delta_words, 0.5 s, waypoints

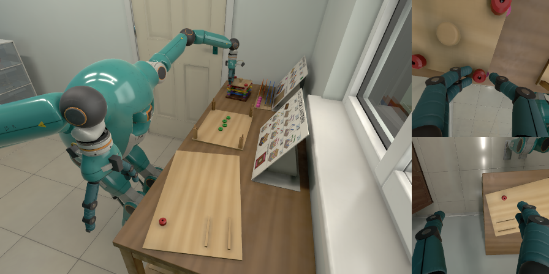R -204 415 343, 0 100 0, 31 0 95, 126, tips 0 -75 146, 12 74 147, -12 74 147. L 182 543 1457, 1 100 0, -21 0 -98, 30, tips 0 24 146, 12 -23 147, -12 -23 147. Base. Camera 666, 2 57 82, 100 -3 0

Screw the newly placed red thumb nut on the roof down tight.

R right 0 L right 2 ccw 66 tipleft 1t500500500i500500500m500500500 B500500500
